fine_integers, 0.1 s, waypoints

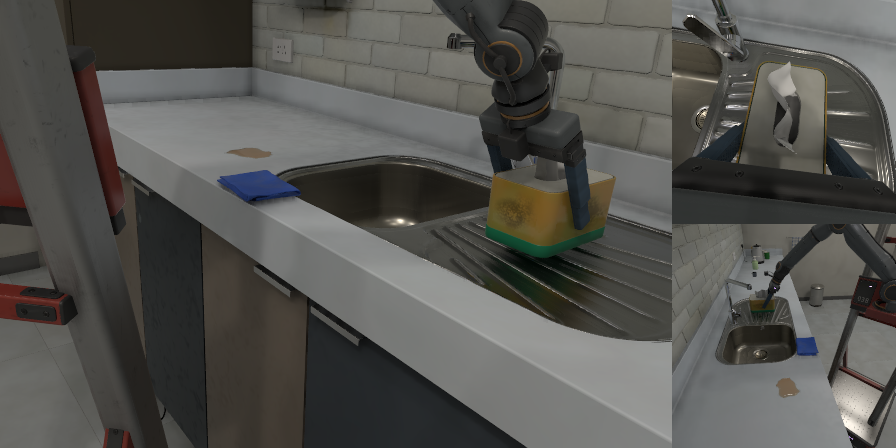R 260 -731 923, 36 -35 -86, -70 -71 0, 110. Camera -623 -524 1193, 93 11 -35, 13 -99 5
26000,-73059,92313,26424,-10858,7189,10992

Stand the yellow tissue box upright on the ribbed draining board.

26105,-73092,90383,26380,-10844,7168,10644
